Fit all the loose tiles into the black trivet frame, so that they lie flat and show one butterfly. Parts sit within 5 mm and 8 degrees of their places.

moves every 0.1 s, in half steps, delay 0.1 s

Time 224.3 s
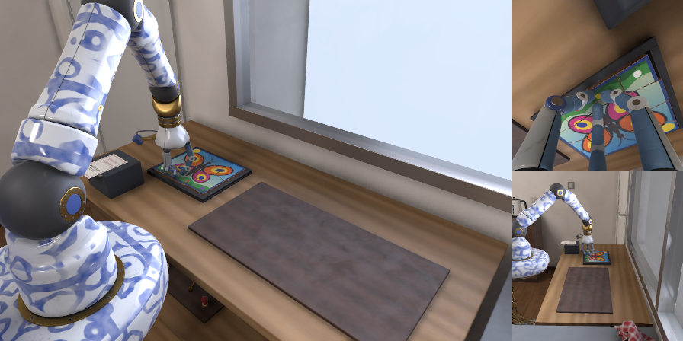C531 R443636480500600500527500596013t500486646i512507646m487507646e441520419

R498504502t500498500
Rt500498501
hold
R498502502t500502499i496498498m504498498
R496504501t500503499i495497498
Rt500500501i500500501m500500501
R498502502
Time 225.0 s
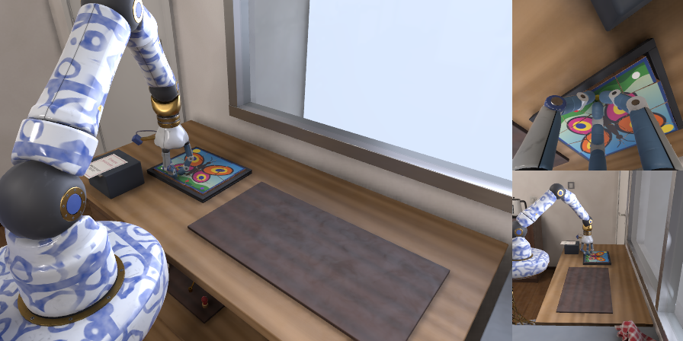C531 R442636480500600500526500596007t500488645i509505645m490506645e440520420

Rt500497502
R498504502m498501501
Rt500497501i502501500
R498504502
Rt500497501i503502500m498502500
R498504502t500497501i501501500
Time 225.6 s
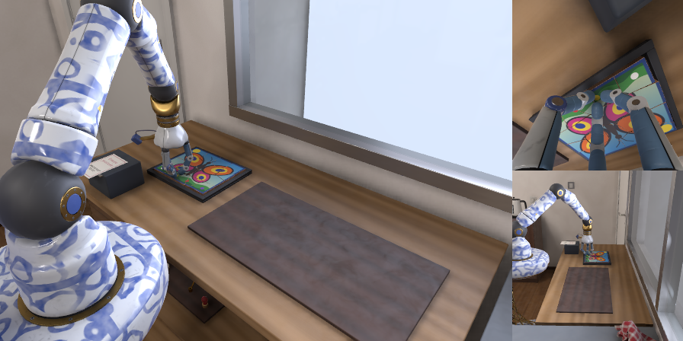C531 R442636480500600500526500596011t500486646i512507646m488506646e440520420

hold
R500504500500502500500m499501501
R500504500
Rt500500501i498499499m501499499
Rt500503499i496497498m504498498
R498504502
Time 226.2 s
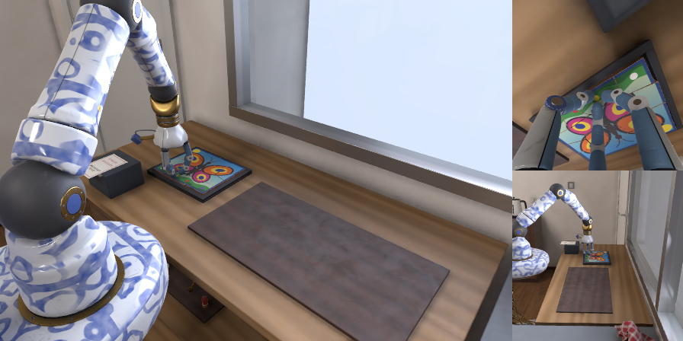C531 R442636480500600500527500596012t500486646i512507646m488507646e440520420

Rt500499500i501500501m499500501
hold
R500500500t500496502
Rt500496502m498501501
Ri502502501m498501501
Rt500497502m498501501
Rt500497502m499501501
Rt500496502i501501501
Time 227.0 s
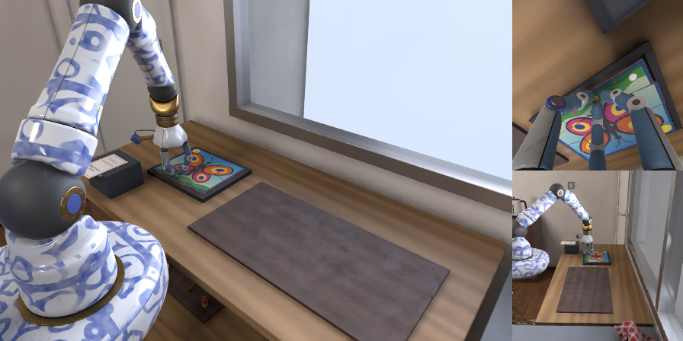C531 R441636481500600500527500596012t500486646i513508646m487507646e440520420

R500504500
R500506500
R498506502i500499500
hold
R498508502t500496501
R498508502
Rm500501500
R498506502i500501500
R498506502
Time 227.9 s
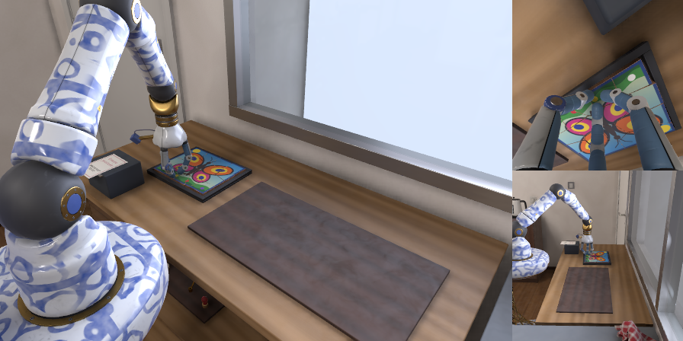C531 R441636481500600500527500596013t500485646i512506646m487507646e439520420

R495506503
Rt500498501
R498508502
R498508502t500499501
hold
R497506504
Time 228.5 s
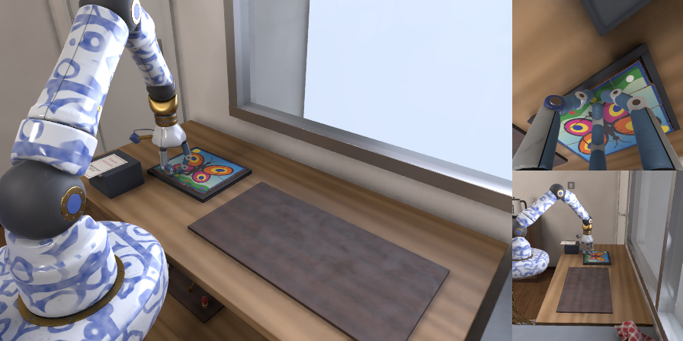C531 R440636482500600500527500596014t500484647i512507646m488507646e439521420

Rt500499501
R495506503t500500501m499501501
hold
R497508504
R497508504
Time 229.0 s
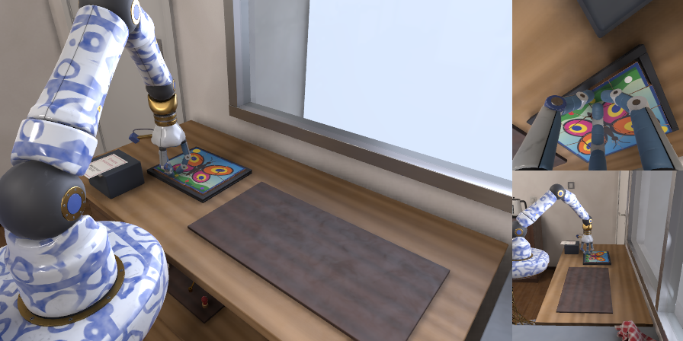C531 R440636482500600500527500596013t500485647i512507646m487508647e439521421

R497506504
hold
R498506502
R498506502
R497506504
R497506504
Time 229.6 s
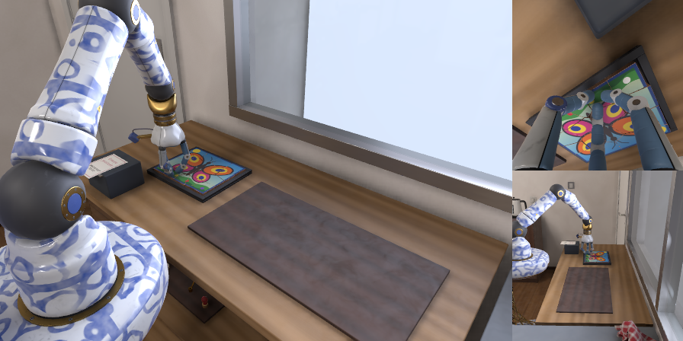C531 R439636482500600500527500596013t500486647i512507646m487507647e439521421

R495506503
Rt500498501
hold
hold
hold
hold
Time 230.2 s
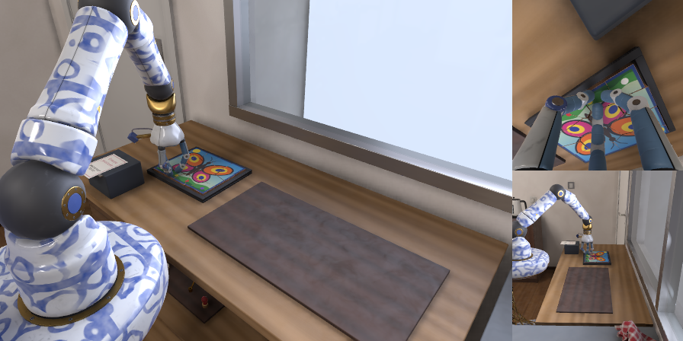C531 R439636483500600500527500596013t500486647i512507646m487507647e438521421

hold
R498508502
R497508504
R495508503
R495508503t500498501
R495508503
R495508505
R495508505
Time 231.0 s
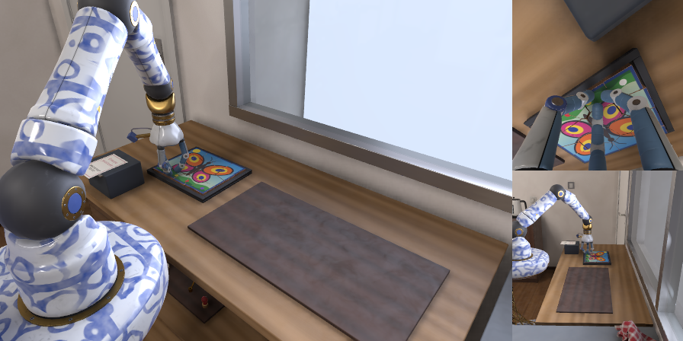C531 R438636484500600500527500596013t500486647i512507646m487507647e438522422

R495510505
R495508503
R495508503m500501500
R495508505
R495508505
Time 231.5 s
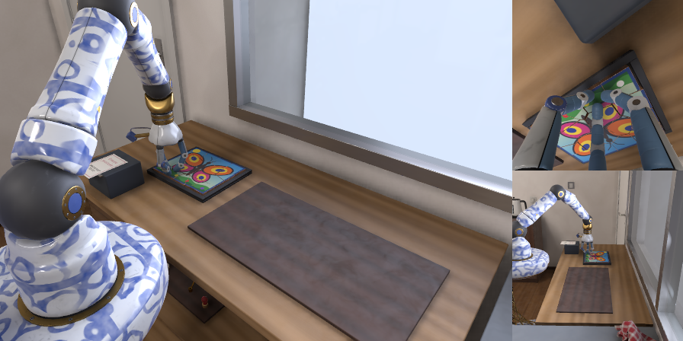C531 R437636484500600500527500596013t500485647i512507646m487507647e438522422

R493510505
hold
R495508503
R495508505
R493508505
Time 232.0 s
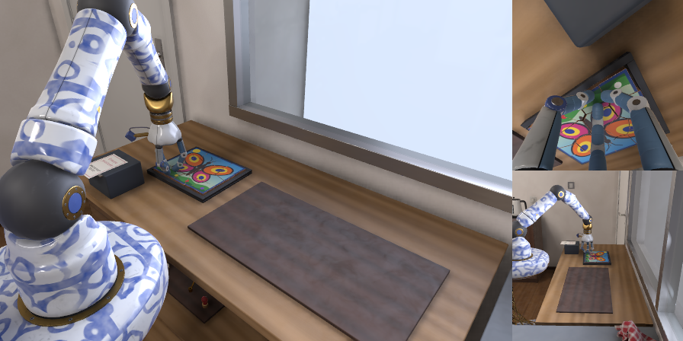C531 R436636485500600500527500596013t500486647i512507646m487508646e437523423

R493508505m500500501
hold
R495508505
R495510505
R495508505
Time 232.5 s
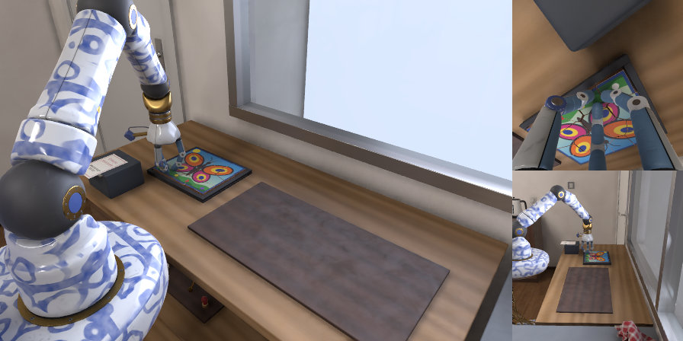C531 R436636486500600500527500596012t500486647i512507646m488507647e437523423

R495508503m499501500
R493508503t500497500
R493508505m499502500
R495508505t500497501
R495508503m499502501
